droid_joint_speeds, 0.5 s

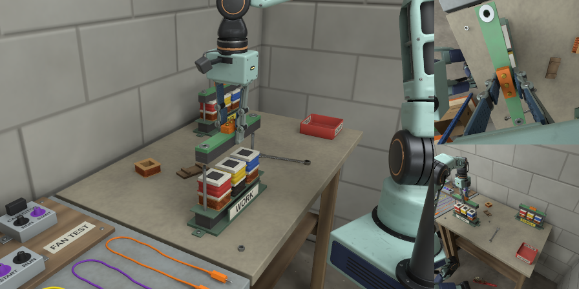R joints 40 19 89 106 -20 74 -60, 356 224 192, 1 -1 -100, 91 42 0, 29. Torso joints 221. Base. Camera -319 717 530, 76 -51 -40, -56 -83 0

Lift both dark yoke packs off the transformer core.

[0.00, 0.26, -0.28, -0.28, -0.24, 0.15, -0.31, 1.00, 0.000, 0.000, 0.000, 0.000]
